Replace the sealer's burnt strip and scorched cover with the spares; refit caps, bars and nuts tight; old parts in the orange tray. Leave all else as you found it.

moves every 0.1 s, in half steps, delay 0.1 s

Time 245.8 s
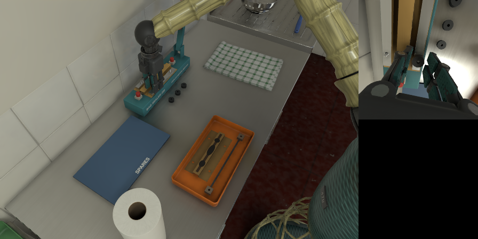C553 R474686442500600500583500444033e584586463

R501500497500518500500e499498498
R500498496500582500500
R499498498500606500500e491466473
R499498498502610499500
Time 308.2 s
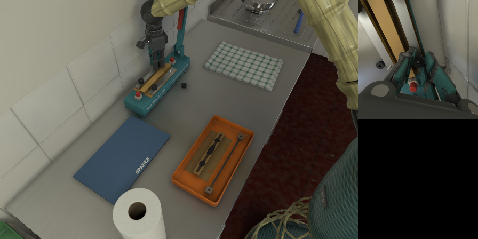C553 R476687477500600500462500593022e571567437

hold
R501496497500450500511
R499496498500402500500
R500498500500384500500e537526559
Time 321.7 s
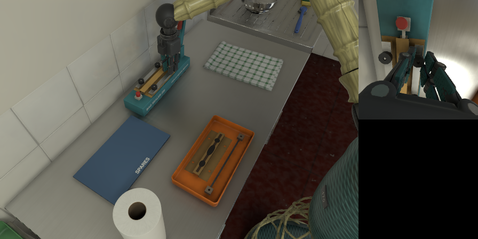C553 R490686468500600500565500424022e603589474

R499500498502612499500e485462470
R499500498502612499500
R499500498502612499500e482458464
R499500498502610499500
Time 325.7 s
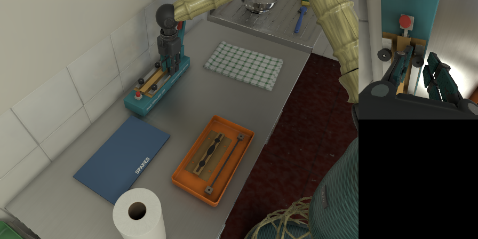C553 R490686468500600500584500446034e604592476

R499500498500564500500
R501496497500602500500e492470482
R501496497500610500500
R501496497502608499500e489466477
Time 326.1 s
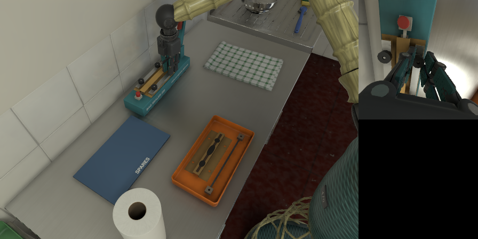C553 R490686468500600500568500427021e604590475

R501496497502608499500
R499496498502610499500e485460470
R499496498502612499500
R499496498502612499500e480456461
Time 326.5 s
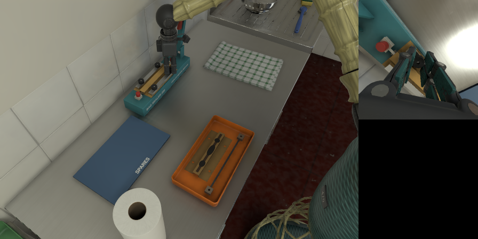C553 R490686468500600499493499400021e601582469

R499496498502614499500
R499496498502614499500e474454452
R499496498502616499500
R499496498502618499500e466452441
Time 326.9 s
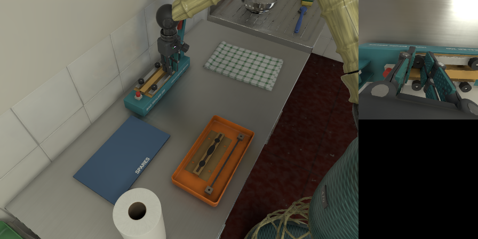C553 R490687468499600499421499439021e596573461

R499496498501618497500
R499496498501620497500e458456432
R499496498502620496500
R501496497502618496500e454464425
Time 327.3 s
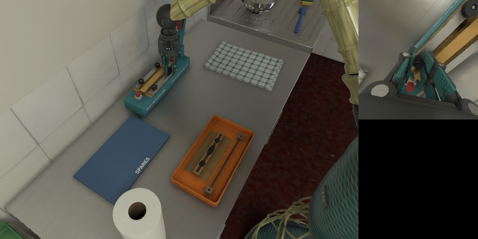C553 R490687468499600499403499524021e589563448

R501496497502618496500
R501496497502604499500e457476430
R499496498502558499500
R499496498502518499500
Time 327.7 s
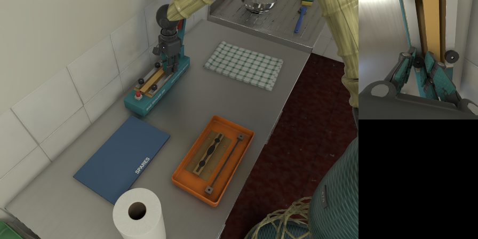C553 R490687468499600500454500589021e580557432

hold
hold
R501496497500450500512
R501496497500400500500e540520565
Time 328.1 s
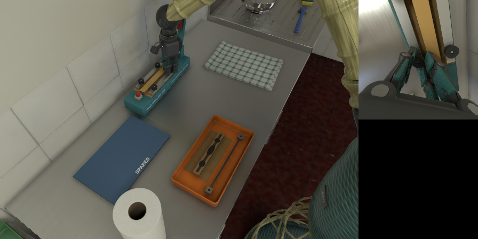C553 R490687468500600500462500593021e578556431

R502496499500380500500
R501500502500380500500e547538577
R499500498500378500500
R500500500500380500500e541544571
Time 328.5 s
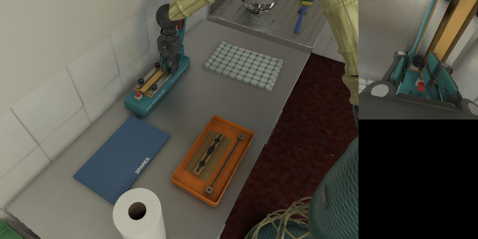C553 R490686468500600500407500536033e587562445

R502498499499382498500
R500500500497382499500e534548561
R499500498498382501500e533550557
R500500500498386501500
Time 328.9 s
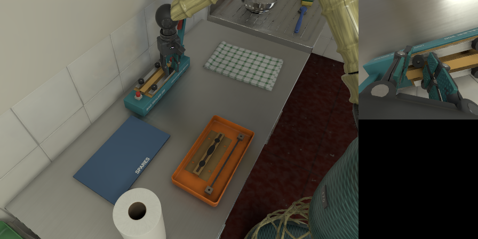C553 R490686468500600500419500441033e597574462

R502498499500386500500e523546544
R501500497500386500500
R499500498500388500500e518544536
R499500498498390501500
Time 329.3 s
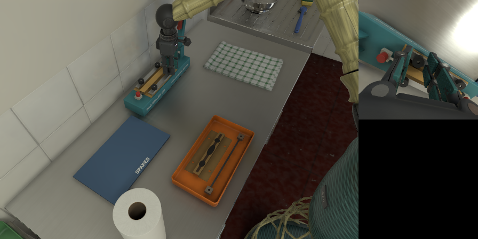C553 R490686468500600500482500402033e600581468

R501500497498392501500
R501498497500392500500e512536525
R501498497500392500500
R500500500498392501500
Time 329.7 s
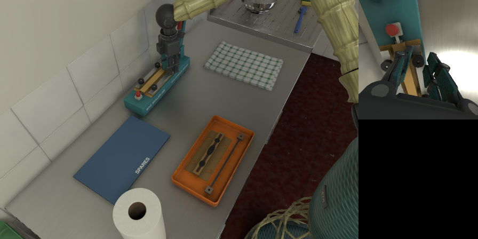C553 R490686468500600500559500419033e603589474

R500500500500420500481e506524515
R499500498500500500500
R501498497500574500500
R501498497500604500500e492466479
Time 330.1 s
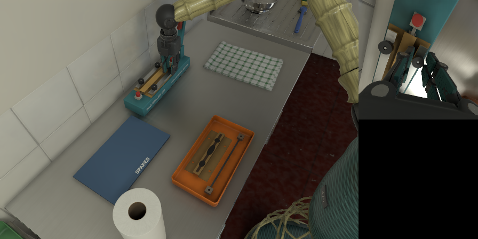C553 R490686468500600500589500455023e605594477

R499496498502608499500e492468479
R499496498502608499500
R499496498502610499500e487462473
R499496498502610499500
